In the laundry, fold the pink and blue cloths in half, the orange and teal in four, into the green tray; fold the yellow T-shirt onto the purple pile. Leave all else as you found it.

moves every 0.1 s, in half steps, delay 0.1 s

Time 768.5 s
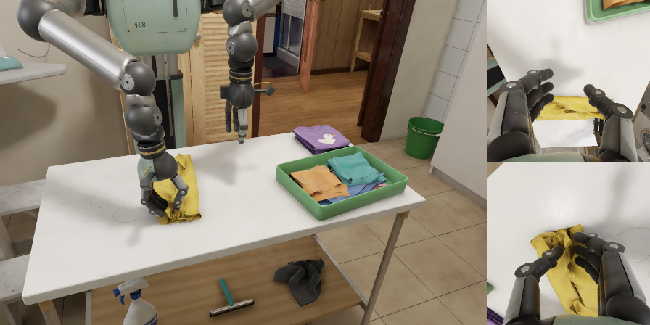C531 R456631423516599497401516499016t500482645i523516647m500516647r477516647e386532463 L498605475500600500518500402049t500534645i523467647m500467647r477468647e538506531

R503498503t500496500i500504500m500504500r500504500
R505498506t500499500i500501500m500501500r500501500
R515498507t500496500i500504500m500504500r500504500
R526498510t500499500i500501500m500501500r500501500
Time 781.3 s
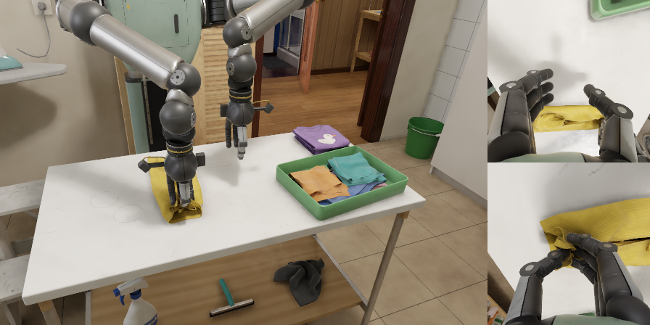C531 R464631429499600503468497595001t500493642i523505644m500512647r477506644e410535472 L498618474500600500518500402049t500534645i523467647m500467647r477468647e538519531

R493476523493500496500i500499500r500499500e461488483
R495482517495500496500e476496490
R494490511
Rm500492498
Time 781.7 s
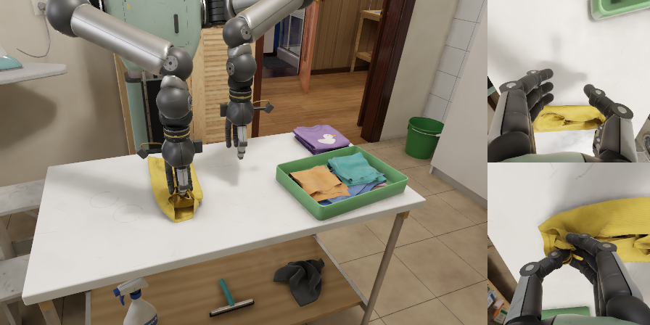C531 R463626433501600498467503595001t500493642i523505644m500512647r477505644e400530468 L498618475500600500518500402049t500534645i523467647m500467647r477468647e538519531

hold
Rr500499500
Rt500507498m500491497
Ri500499500
R497500501
R500500500t500507497i500498500r500498500
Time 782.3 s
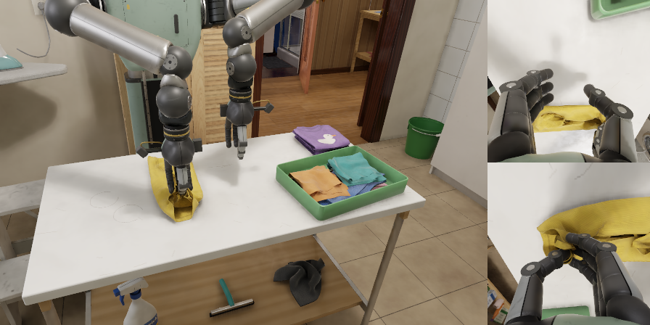C531 R462626433501600498467502595001t500494643i523505644m500513647r477504645e399529468 L498618475500600500518500402049t500534645i523467647m500467647r477468647e538519531

Rm500490496
Rm500489496
Rt500508496
Ri500499499r500499499
R496492505
R493484515498500499500
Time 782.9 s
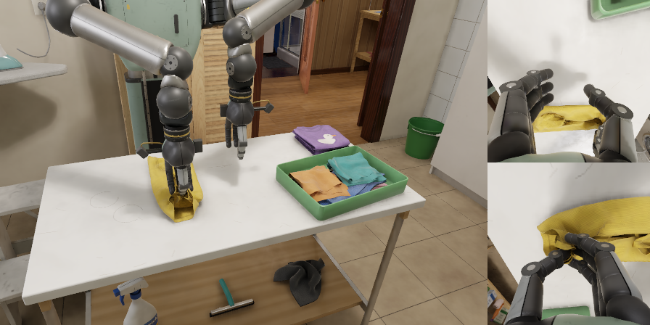C531 R463626433501600498467502595001t500494643i523503645m500513647r477503645e400530468 L498618475500600500518500402049t500534645i523467647m500467647r477468647e538519531

R490472526496500499500t500508497
R483464539494502498500
R481458546492500498500
R482460551489500496500i500499500
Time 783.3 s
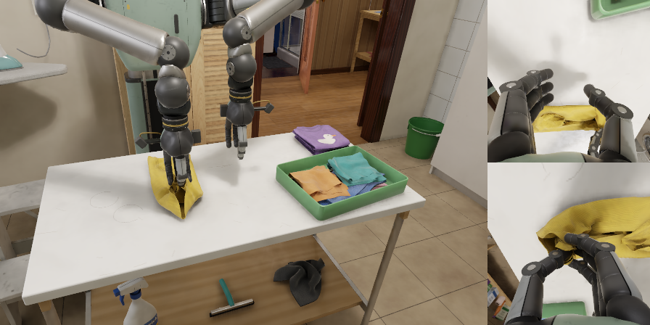C531 R461621438502600495468505595001t500495643i523503644m500513648r477502644e394525467 L498618475500600500518500402049t500534645i523467647m500467647r477468647e538519531

R480464555489500496500m500488496
R480470557489500496500t500508496e470462503
R479476558487500496500e481456508
R479486560487500496500r500499500e481468507
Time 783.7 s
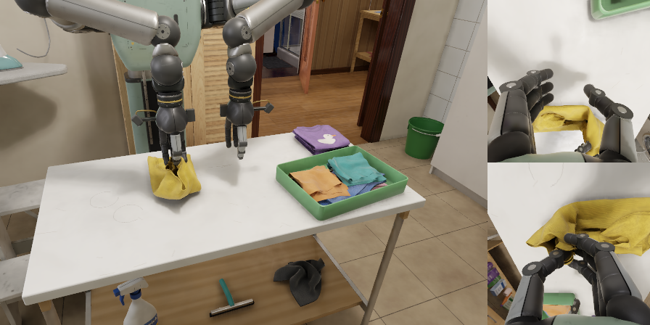C531 R457613450505599486468515594001t500495643i523502644m500513648r477502644e385518466 L498618474500600500518500402049t500534645i523467647m500467647r477468647e538519531

R480494557489500496500
R484498543490500497500
R488500530494500498500
hold
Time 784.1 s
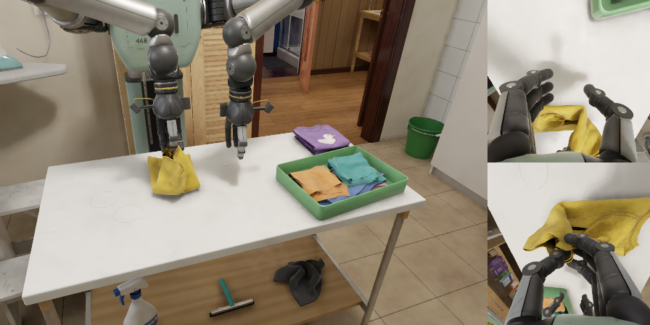C531 R453611461508597476469525592001t500495643i523502644m500513648r477502644e382513467 L498618475500600500518500402049t500534645i523467647m500467647r477468647e538519531

R499498504i500499500
R499498502500500500500
hold
hold
hold
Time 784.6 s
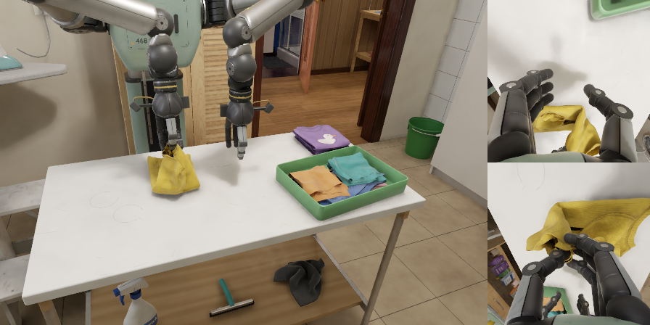C531 R453611462508597475469526591001t500495643i523502644m500513648r477501644e382513467 L498618475500600500518500402049t500534645i523467647m500467647r477468647e538519531

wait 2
R494502513496500499500
R490506526495500496500
R485510539493500496500
R483514547490500497500
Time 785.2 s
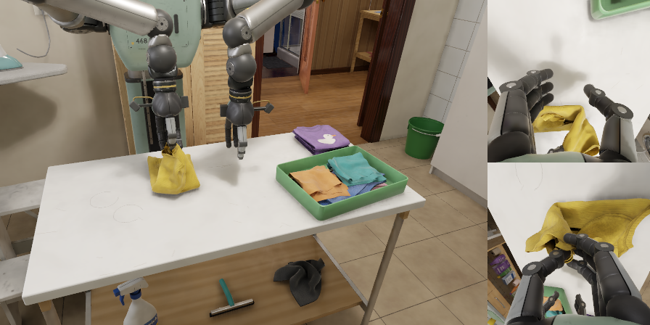C531 R452612465509596473469528591001t500495643i523502644m500513648r477501644e382513467 L498618474500600500518500402049t500534645i523467647m500467647r477468647e538519531

R484520551489500496500e526502504
R484522550489500496500e536490512
R483526547489500496500e547486517
R484530545489500496500e552500514
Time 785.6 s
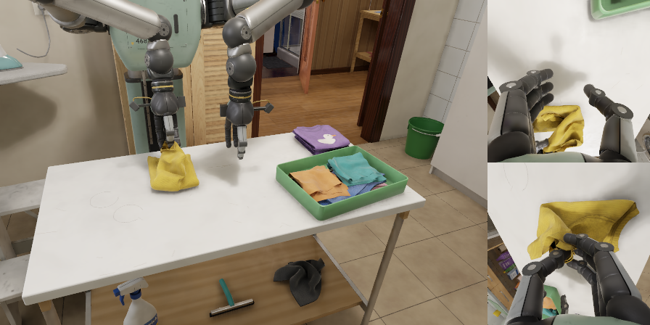C531 R449616475512593466470536588001t500495643i523502644m500513648r477501644e387512468 L498618475500600500518500402049t500534645i523467647m500467647r477468647e538519531

R486532544489500496500e558510514
R485532541489500496500e565508521
R487528534490500497500e560502523
R490520524494500498500e544500520
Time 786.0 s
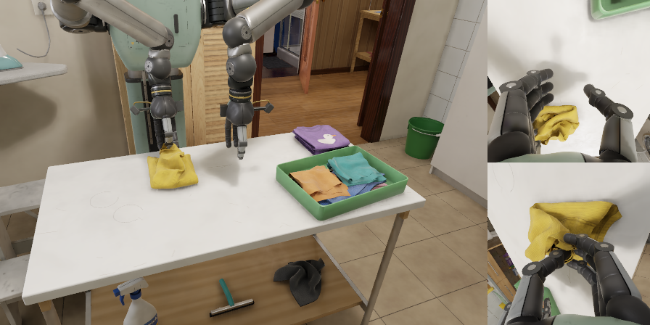C531 R446623484515589458471545585001t500495643i523502644m500513648r477501644e400512473 L498618474500600500518500402049t500534645i523467647m500467647r477468647e538519531

R494510513e522500511
Re505500504
hold
hold
